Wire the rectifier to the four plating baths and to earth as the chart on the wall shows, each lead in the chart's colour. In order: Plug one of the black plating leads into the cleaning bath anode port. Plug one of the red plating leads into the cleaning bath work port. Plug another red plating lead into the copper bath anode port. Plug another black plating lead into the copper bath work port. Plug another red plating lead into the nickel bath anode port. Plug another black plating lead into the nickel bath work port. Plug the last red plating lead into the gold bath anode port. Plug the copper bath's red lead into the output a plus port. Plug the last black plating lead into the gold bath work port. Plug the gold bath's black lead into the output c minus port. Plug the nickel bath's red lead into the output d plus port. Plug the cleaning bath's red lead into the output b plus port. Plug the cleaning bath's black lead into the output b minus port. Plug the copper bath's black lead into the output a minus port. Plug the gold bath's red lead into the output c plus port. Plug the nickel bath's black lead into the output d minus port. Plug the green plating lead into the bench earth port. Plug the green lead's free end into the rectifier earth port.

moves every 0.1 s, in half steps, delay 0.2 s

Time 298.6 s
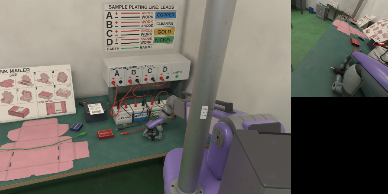C527 R520699523505597478400504494004t517531604i518564605m506536587r492532578l482532570e550641517

R502500499i500496499
Rt500502500i500496499
Rt500497500i500500501
Rt501505497i501494497m500499498r500499498l501500499
Rt502513492i503488492m500498496r500499496l501499497
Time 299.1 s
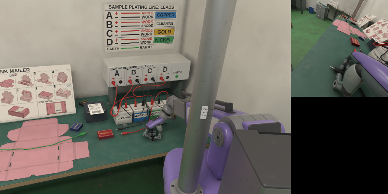C527 R520699523505597478400504494000t517535604i519560604m506536587r492532578l482532570e550641517

Rt503518489i504483488m500498496l502499496
Rt502516490i503485489m500498496r500499496l502499496
Rt502518489i503483489m500498496r500499496l502500496
R501492497m500498496r500499496l501499496
R501482497t502518488m500499496r500499496l501499496
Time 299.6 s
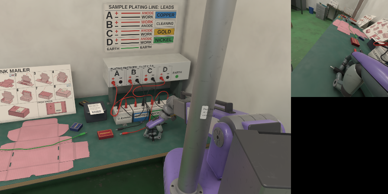C527 R520699523505597478400504494000t518537603i519557602m507533581r492530574l484531565e550641517

R502460499503502501500m500499496r500499496l500499496
R502440499504502500500t502519487m500499496r500499496
R500418496506504500500m500499496r500499496
R498404494507506502500m500499496r500499496l501501498
R495398491510508503500
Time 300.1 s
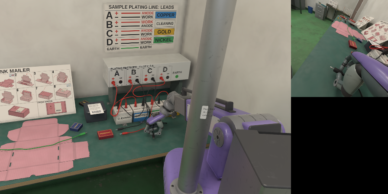C527 R520688523505598480400504495000t517537604i519557603m507532575r492529568l483530559e550631514

R492394490510508503500t503519486m500500497r500500496
R491394488511508502500m500501498l500501499
R489396489512508504500
R489400489510508505500
R490408491508508503500m500501499r499501498
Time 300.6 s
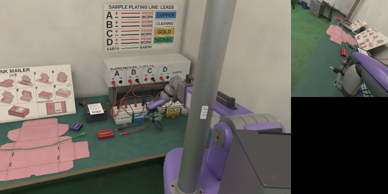C527 R517663521502599489400502502000t517537604i519557603m507532571r492528565l483531556e550610506

R493428492507506502500
R496452495505504502500
R499474496
hold
hold
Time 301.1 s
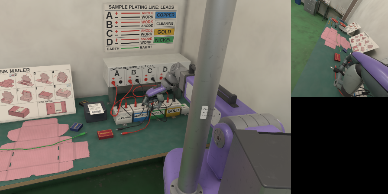C527 R515648520500600494400500507000t517537604i519557603m507533570r492529564l483531556e550597500

Rt503519485i504485489
hold
B501501500
B509506500
B522513500
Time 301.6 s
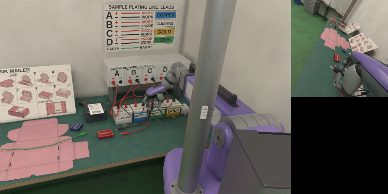C527 R515648520499600494400500507000t518537604i519557603m507533570r492529564l483531556e550597500

B535521500
B542526500
B542526500
B535521500
B523514500
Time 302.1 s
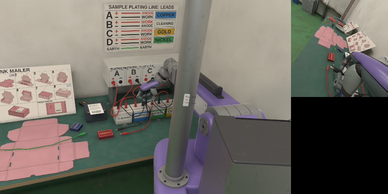C527 R505648537499600494400500507000t518537604i519557603m507533570r492529564l483531556e540597517

Ri503485490
hold
hold
hold
R500500500
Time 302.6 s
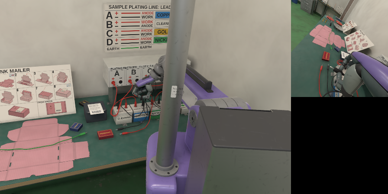C527 R502648542499600494400500507000t518537604i520557603m507533570r492529564l483531556e537597523

R502498499
R501496502497506497500
R496496506492512495500
R490496513483524489500
R488496518477534485500
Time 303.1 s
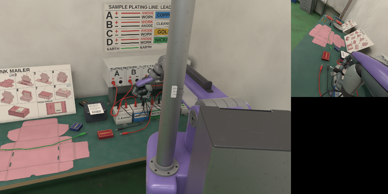C527 R501648543501600491401502510000t518537604i520557603m507533570r492529564l483531556e536597524

R484496525473546480500
R481496529470554477500
R480496531469560476500
R480496531472562477500
R482496531476564477500
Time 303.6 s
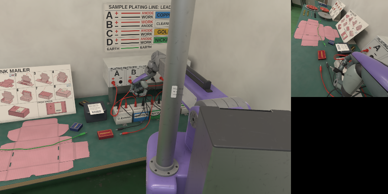C527 R497647548509594466413524544000t518537604i520557603m507533570r492529564l483531556e527594532

R481496529478566476500
R482494526482566477500
R483494528485568478500
R484494525489568478500
R484496525492568480500
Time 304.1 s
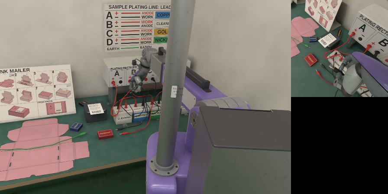C527 R492646555501584446455548575000t518537604i520557603m507533570r492529564l483531556e517591539

R484494525495570481500
R483494524497570482500t503519484i503485491
R485494523501572480500
R485494521504570481500
R483492522509570484500
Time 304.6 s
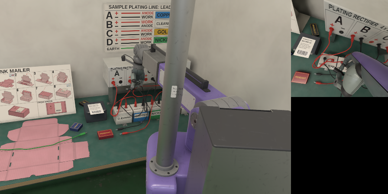C527 R487645562483583447512555583000t518538604i519558604m507533570r492529564l483531556e507589541

R483492522511570485500
R482492520514570486500t502518484i504484489
R481494518516570487500
R481494518521570488500
R481494518523568489500
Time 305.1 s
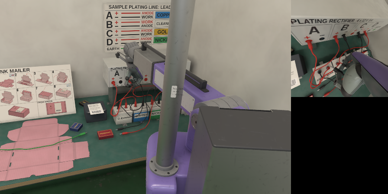C527 R482644568468590470563544564000t519538604i519558604m507533570r492529564l483531556e496588540

R481500518522560491500
R484508519520552492500
R486518518517540495500
R489522515514528497500
R494520511507514497500
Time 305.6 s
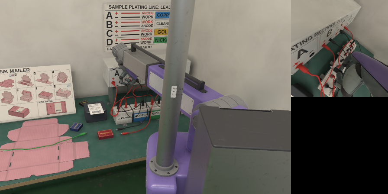C527 R477646574468595502590529533000t519538604i519558604m507533570r492529564l483531556e484591539

R498516507
R501510504
hold
R502498499
hold
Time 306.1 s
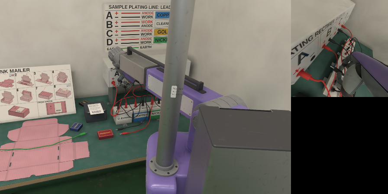C527 R476650576470595507592527528000t519538604i519558604m507533570r492529564l483531556e481595540

hold
R496500512501498502500
R492506529503494503500
R486510546505490502500
R483512556505488502500
R483508550
R487502537503496501500
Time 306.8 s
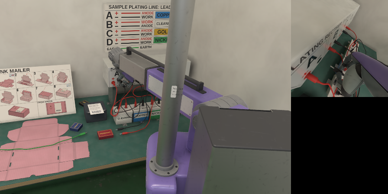C527 R473652584468595507590527534000t519538604i519558604m507533570r492529564l483531556e480597546

R490498525
R494498517
R498498511
R498498507
R500496504
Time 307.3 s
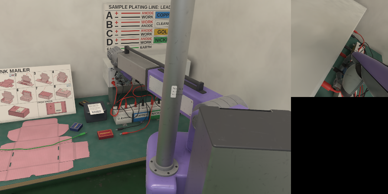C527 R471652591468594508589527535000t519538604i519558604m507533570r492529564l483531556e477597552

Rt501518484i504483488
hold
hold
R500498504500502500500t502519483i504482486
R497498508498506501500i504481486
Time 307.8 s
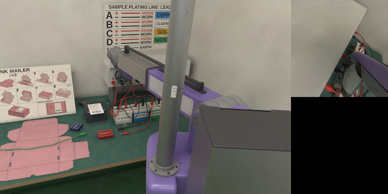C527 R471652591468594508589527535000t518538604i519558604m507533570r492529564l483531556e477597553

R496498512497508499500t502520483
R496498512497508499500
R497498514497508499500
R495498515498508501500
R494500517498508501500
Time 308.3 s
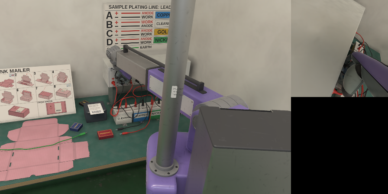C527 R470652593469595508592527529000t516538604i519558604m507533570r492529564l483531556e475597556

R494500517497508499500
R494500513
R497498510500502500500t506519485i504481484
hold
hold
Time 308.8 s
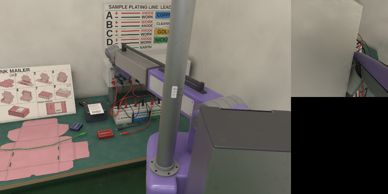C527 R470652595470595509593527524000t514539604i519558604m507533570r492529564l483531556e473597559

R498498507t505515489i503485489r500500499
R498498505t502505497i501494497
R498498501t500499500i500501500r499500500l499500500
R499498498r499500500l499500500
R501498497t500499500i500501500r500500499l501500500
Rt500498500r501500500l501500500
R503496497t500496500i500502501
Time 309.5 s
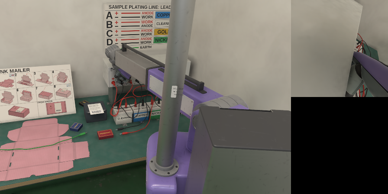C527 R470652595470595509593528524000t514537604i519560604m507533570r491529565l482531556e474597559

R503492497t501493501i499506501m500500505r500500503l500500502
R507484495t503494501i499507501m500502509r499501506l500500508
R512476491t503497500i499504500m500502509l500500510
R518466485i499500500m500503509l500499508
R520460479m500501503r500500505l500501507
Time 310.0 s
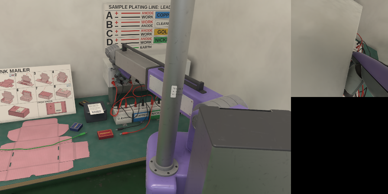C527 R470651594470595509593528524005t515530605i518566605m507534576r492529569l483531560e475595558

R518464480t501500500i500499500m500501503r500500505l500501506
R515472483t501500500m499501503r500501504l500502504
R509482490r500501502
Rm500501503r500501501l500501502
hold
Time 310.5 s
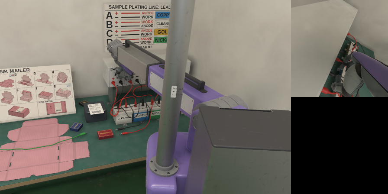C527 R474643590470595509593528524005t517530604i518565605m506536583r492531577l482532569e478589554

Rm500500502
hold
B500495500
B501483500
B502469500
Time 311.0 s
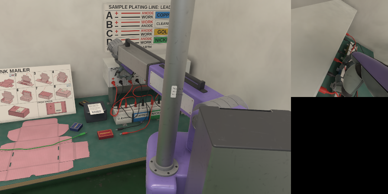C527 R474643590470595509593527524005t518530604i518565605m506536586r492531578l482532570e478589554

B502461500
B502466500
B501480500
hold
hold
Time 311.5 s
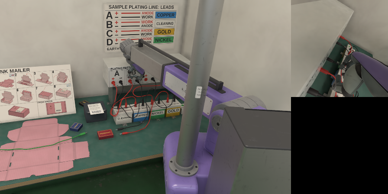C527 R491642591469595509593528524005t518530604i518565605m506536586r492531578l482532570e494589555

hold
hold
R508500486501496502500
R507504469501490502500
R512512444501480504500
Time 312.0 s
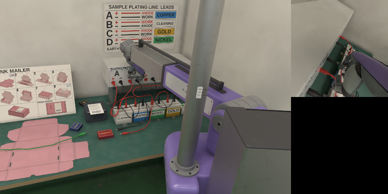C527 R490643590469595509593528525005t518530604i518565605m506536586r492531578l482532570e494589554

R517518423500472504500
R520526398500462506500
R521530382500454506500
R522536374502446506500
R520540374502442506500
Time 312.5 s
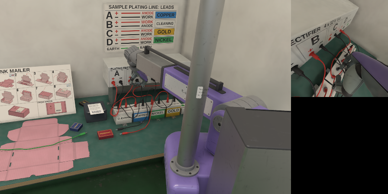C527 R493648570465594501582531548005t518530604i518565605m506536586r492531578l482532570e504593532

R514544381504438505500
R507548390506436504500
R495554405510432503500
R485558422511430502500
R473562446513430501500
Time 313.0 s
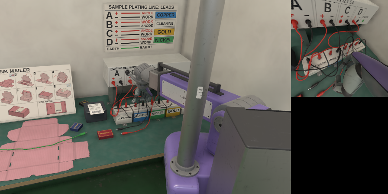C527 R495660542465593486545529584005t518530604i518565605m506536586r492531578l482532570e518604503

R465564464517430500500
R463564478521434498500
R466562485523438499500
R476562492523446499500
R488560496522458500500
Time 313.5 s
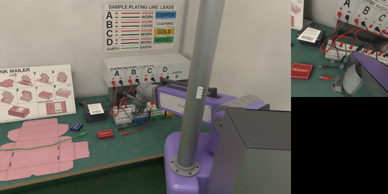C527 R488676533476596484492515599005t518530604i518565605m506536586r492531578l482532570e521618494

R497556499515472501500
R504548500509484501500
R508536503
R509524501
R506512500
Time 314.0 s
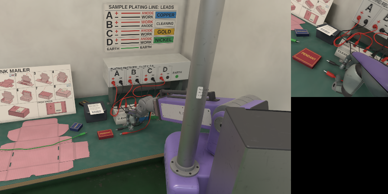C527 R487689532479597490469504595005t518530604i518565605m506536586r492531578l482532570e523630494

hold
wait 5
R501500502
hold
hold
hold
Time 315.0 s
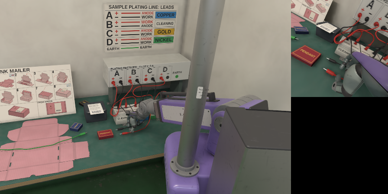C527 R487690533479597490470504595005t518530604i518565605m506536586r492531578l482532570e524632494

R497502497
R492510497
R485518495
R481524495
R483524496
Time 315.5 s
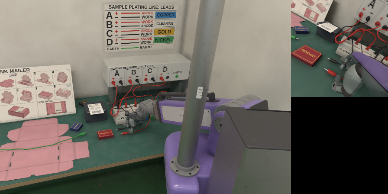C527 R485692532479597490470504595005t518530604i518565605m506536586r492531578l482532570e522633494

R488522496
R495518498
R499516498
R502512499
R502506499
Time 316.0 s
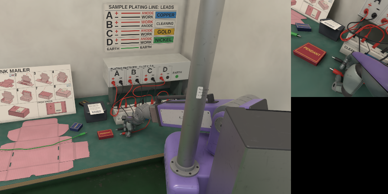C527 R482698532479597490470504595005t518530604i518565605m506536586r492531578l482532570e519638494

R502502499
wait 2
Rt500503500i500497500
Rt500505500i500496500
Ri501496500
Ri501496500
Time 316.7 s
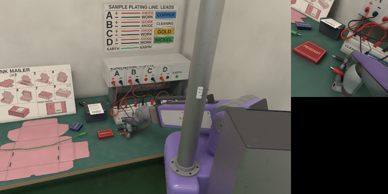C527 R483699532479597490470504595002t518533604i518563604m506536586r492531578l482532570e519639494

Ri501496499
Rt500497500i499500500
Rt501504496i501494496m500500498r500499498l501500499
Rt501512492i502488492m500498496r500499496l501499496
Rt502518489i504483488m500498496l502499496
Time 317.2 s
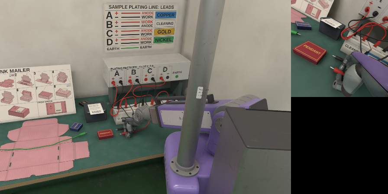C527 R483699531479597490470504595000t518534604i519560604m506536586r492531578l482532570e519639494

Rt502515492i503487491m500498496r500499496l502499496
Rt501512494i502489494m500498496r500499496l502500496
Rt500508496i501494497m500499496r500499496l501499496
R502494499i501493497m500499496r500499496l501499496
R502490499t501508495m501499496r500499496l501499496
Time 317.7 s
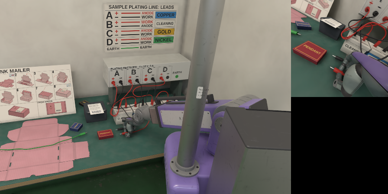C527 R483699531479597490470504595000t518536604i520557603m506533580r492530572l484531563e519639494

R501478497m501499496r500499496
R500460494500502500500m500499496r500499496
R503440492497508499500m500499496r500499496l500501499
R508424493495516498500
R516418498490528495500t501509494i502490494m500500497r500500497l500501499
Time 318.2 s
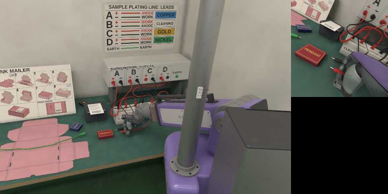C527 R483692531479597490472504596000t518537604i519558604m507532574r492528568l484530558e519633492

R526416505487542494500t501511493i502489493m500501498r500500497
R537416513486554492500t501513492i502487492
R548422520490564491500t502514490i502485490m500501499r500501498
R557422525495570491500t503516489i502484489
R565424528499572492500t503518487i503483487r500501498
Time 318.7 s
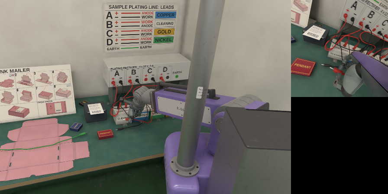C527 R490672532480597488508514599000t518537604i520557603m507532571r492528565l483531557e517615492

R573426534502570493500i504484488
R579430538506570493500
R578436551508568493500
R571444567510564492500
R557452585510558494500
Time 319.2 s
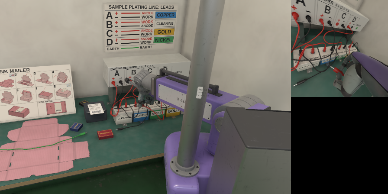C527 R507655542481598502562511578000t518537604i519557603m507533570r493529565l483531557e518601497

R543460604510552494500
R527468618510544494500
R515478627509538495500
R510486625507530495500
R504496614506522498500
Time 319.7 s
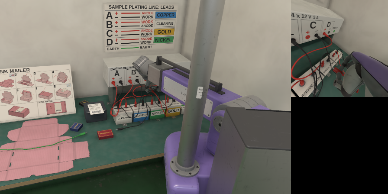C527 R516646567489598516589503546000t518537604i519557603m507533570r493529565l483531557e513596522

R501508596504516499500
R498516572504510499500
R499520548502506499500
R499518524
R499514509t501514490i503487492m500500499r499500498l500500499
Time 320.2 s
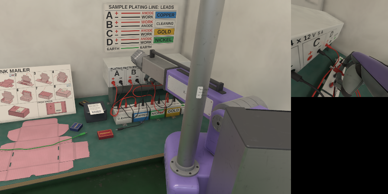C527 R516648589493598519594500534000t518537604i519557603m507533570r493529565l483531557e508598544

Rt501509493i502492495r499500497
R502500499t500508494i501493496
Rr500500499l501500501
Rt500507495
hold
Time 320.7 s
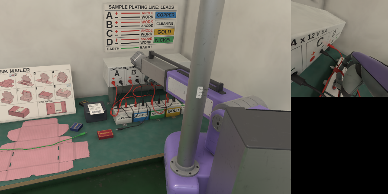C527 R516650590493598519594500534000t518537604i519558604m507532569r492529563l483531555e508600546

hold
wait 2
R496502512
R490506530499498498500
R484512547497494499500
R481512557496494500500
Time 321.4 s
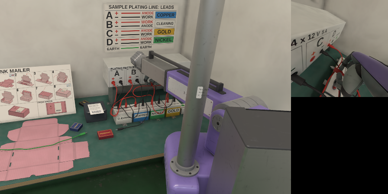C527 R515650592493598519594500534000t518537604i519558604m507532569r492529564l483531556e506601548

R484510551497496499500
R487504539
R492500524500498500500t500509494i502490494
R496496517t500507495i502491495
R498496511
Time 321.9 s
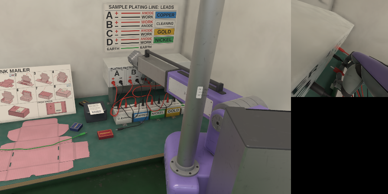C527 R511653603494598517593500537000t518537604i519558604m507532569r492529564l483531556e502603560

R499498509
R500498504
Rt501508494
Rt501510494i502488493
Rt501512492i502487491
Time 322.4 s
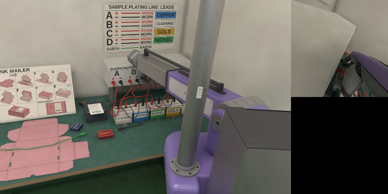C527 R510653606493598516593500537000t518537604i519558604m507532569r492529564l483531556e502603561

Rt502514491i503485490
R501498502t502517489i503483488
R498498505t502518487i503483487
R498498505t503519487i504482487
hold
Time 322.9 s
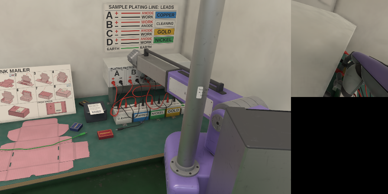C527 R510653606493598517593500537000t518537604i519557603m507532569r492529564l483531556e502603562

hold
hold
R500498504500504500500t503521484i505482486
R497498510500508500500i505481486
R494498513500512500500
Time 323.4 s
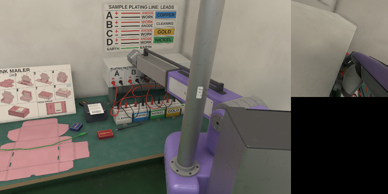C527 R510653606493598517593500537000t518537604i519557603m507532569r492529564l483531556e501603562

R495498515500512500500
R494498517500512500500t504521484
R495500519500510500500
R497500514500508500500
hold
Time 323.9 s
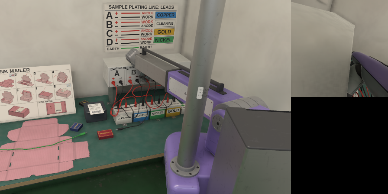C527 R509653608495598517596500528000t516537604i519557603m507532569r492529564l483531556e498603567

hold
Ri505481484
hold
R499500509t504514491i503486491l500500501
R500500506t501504498i501497498r500500499l500500501
R501500502t500499500i500501500r500500499l501500500
R502500499r499500500l501500500
